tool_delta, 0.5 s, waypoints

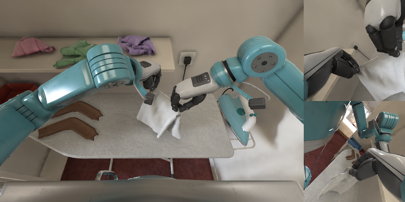R 85 349 222, -15 99 1, -99 -15 0, 0, tips 17 42 122, 17 57 124, 5 42 123. L 1 349 308, 8 99 13, -50 16 -85, 0, tips 18 -45 122, 21 -58 124, 4 -47 125. Base. Head 0 54. Camera 1527, 0 81 58, 100 0 0

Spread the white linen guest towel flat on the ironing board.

R501499501501500501500t502523488i503482493m500494496 L499500500500500500500t501476488i499514494m501507495 B497536525
